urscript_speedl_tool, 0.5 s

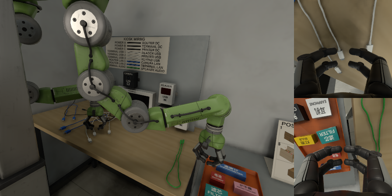R 281 414 514, 3 100 4, -78 0 63, 3, tips 19 -9 131, 18 10 130, -18 9 131, -18 -9 130. L -290 453 809, 1 100 -5, 99 0 12, 26, tips 19 21 131, 18 -21 131, -18 -21 131, -18 21 131. Base. Camera 1336, 2 28 96, 100 -6 0

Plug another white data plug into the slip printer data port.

speedl(in_tool([0.000, 0.000, 0.000, 0.00, 0.00, 0.00]), a=5) # right
rq_move(250) # right
set_thumb([0.000, 0.000, 0.000]) # right
set_index([0.000, 0.000, 0.000]) # right
set_middle([0.000, 0.000, 0.000]) # right
set_ring([0.000, 0.000, 0.000]) # right
speedl(in_tool([0.012, -0.013, 0.022, -0.03, -0.01, -0.34]), a=5) # left
rq_move(202) # left
set_thumb([0.000, 0.000, 0.000]) # left
set_index([0.000, 0.000, 0.000]) # left
set_middle([0.000, 0.000, 0.000]) # left
set_ring([0.000, 0.000, 0.000]) # left
set_base([0.000, 0.000, 0.000])
